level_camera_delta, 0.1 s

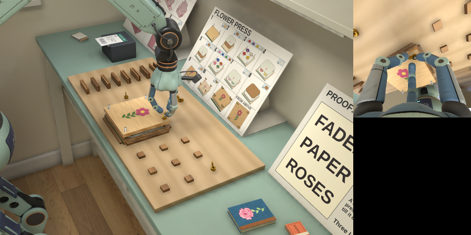R -12 740 1052, 0 100 0, -51 0 -86, 19, tips 0 -18 147, 15 11 147, -14 8 146. Base. Camera 1632, 2 59 81, 100 -3 0

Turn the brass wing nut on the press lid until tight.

R497494500500442500501t500500499i500499500m499501501 B500500500
